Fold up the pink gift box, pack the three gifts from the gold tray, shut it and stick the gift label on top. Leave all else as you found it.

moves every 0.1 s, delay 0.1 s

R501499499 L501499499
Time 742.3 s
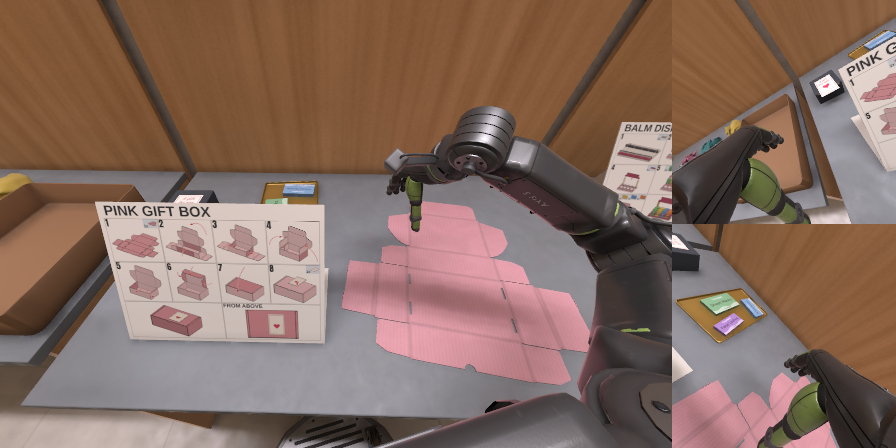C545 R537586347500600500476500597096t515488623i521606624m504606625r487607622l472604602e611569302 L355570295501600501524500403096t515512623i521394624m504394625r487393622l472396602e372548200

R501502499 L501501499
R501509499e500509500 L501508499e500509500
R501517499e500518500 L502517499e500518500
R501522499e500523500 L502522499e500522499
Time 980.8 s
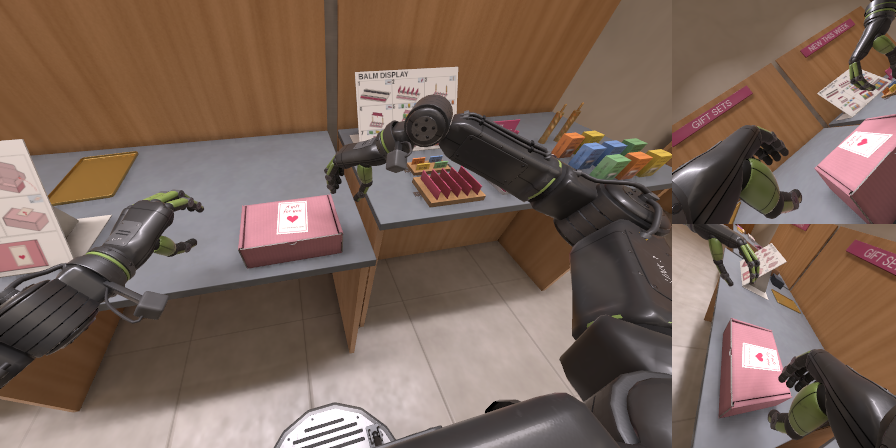C545 R512584359485599509412483544040t515519624i521574625m504574625r487575622l473577609e605561308 L434582330511570570490571430050t515486624i521421626m504421625r488420621l472418609e376587225

R525489503501508503500
R513494501500505502500
hold
hold
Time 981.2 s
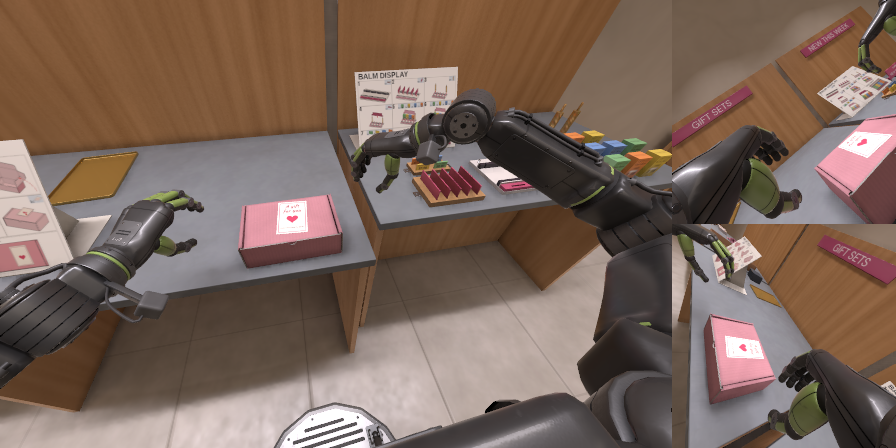C545 R521580361482598511418479553040t515519624i521574625m504574625r487575622l473577609e610560304 L434582331510571570490571430050t515486624i521421626m504421625r488420621l472418609e376587225

hold
hold
hold
L500499498
R499498498 L500499497
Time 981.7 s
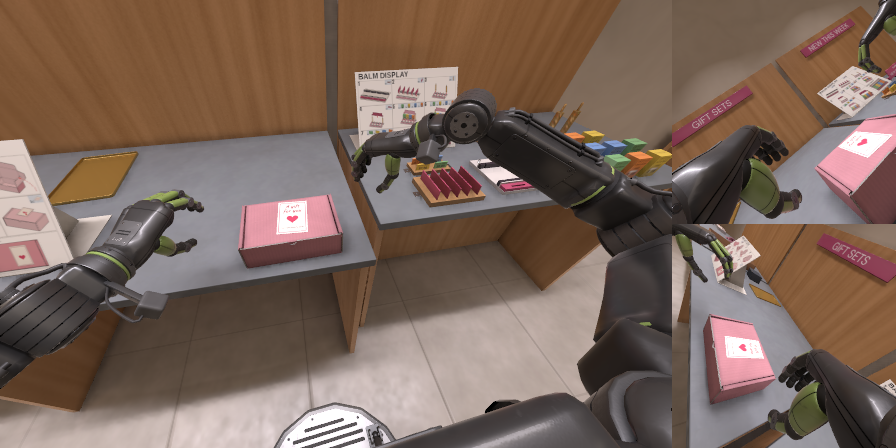C545 R521580361482598511418479553040t515519624i521574625m504574625r487575622l473577609e610560304 L434582330510571570490571430050t515486624i521421626m504421625r488420621l472418609e376587225

hold
R500499499
hold
hold
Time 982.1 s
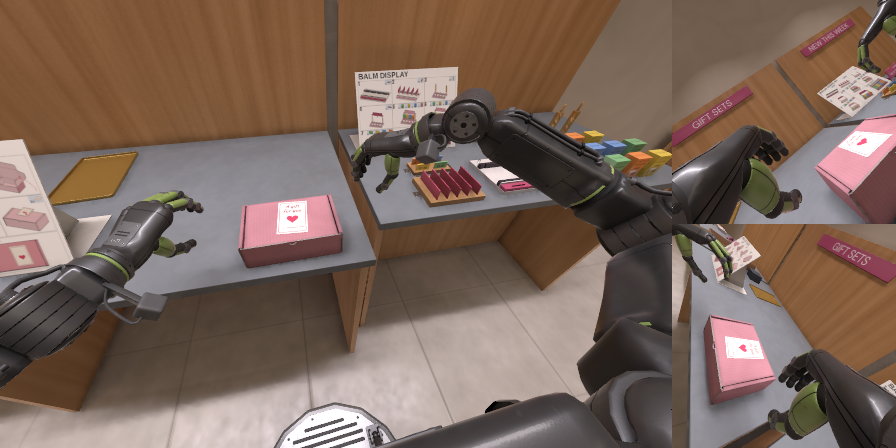C545 R520580361482598511418479553040t515519624i521574625m504574625r487575622l473577609e610560304 L434582330510571570490571430050t515486624i521421626m504421625r488420621l472418609e376586224

hold
hold
hold
hold
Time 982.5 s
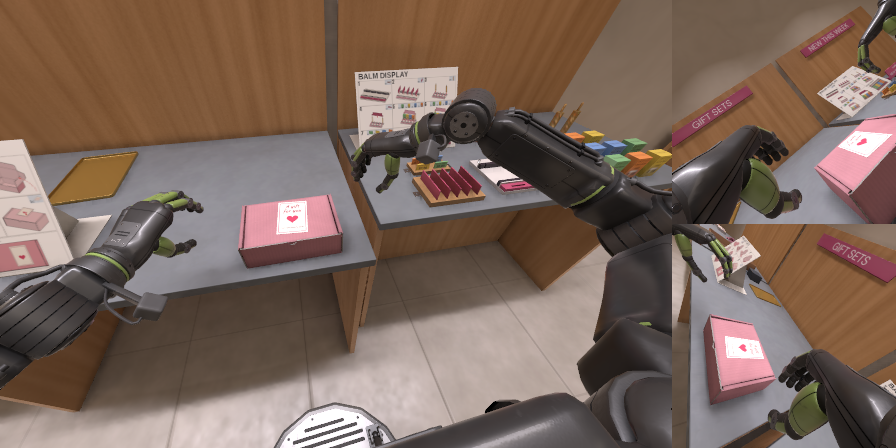C545 R520580361482598511418479553040t515519624i521574625m504574625r487575622l473577609e610560304 L434582330510571570490571430050t515486624i521421626m504421625r488420621l472418609e376586224

hold
hold
hold
hold
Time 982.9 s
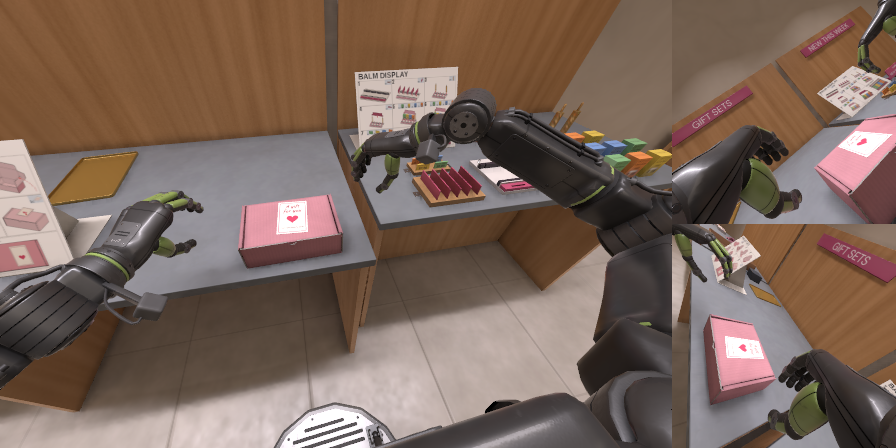C545 R521580361482598511418479553040t515519624i521574625m504574625r487575622l473577609e610560304 L434582330510571570490571430050t515486624i521421626m504421625r488420621l472418609e376586224

done
